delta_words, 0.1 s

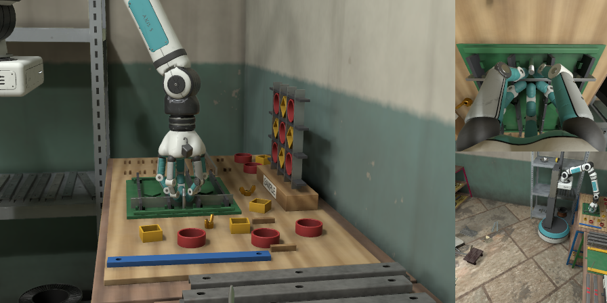R -98 369 1236, 0 100 -4, -73 3 69, 16, tips 0 -21 145, 18 -7 145, 9 14 144, -6 8 141, -16 -5 144. Base. Camera 414, 0 21 98, 100 -1 0

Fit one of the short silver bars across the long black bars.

R up 13 away 3 tipaway 0 open 33t500488500i514497500m515517501r488516505l479492502 B500500500
